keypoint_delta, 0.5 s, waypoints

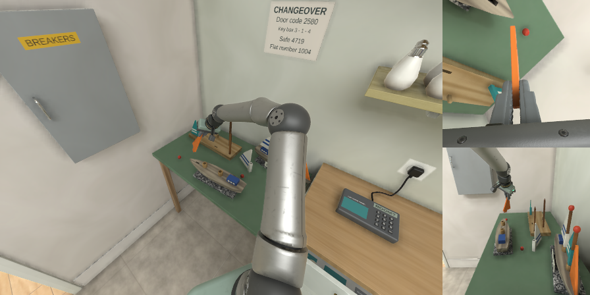R -107 552 734, -47 80 38, -88 -41 -24, 7. Head -19 41. Camera 1608, 0 66 75, 100 0 0

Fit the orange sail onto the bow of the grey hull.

R487495469495500491517520473 E499500
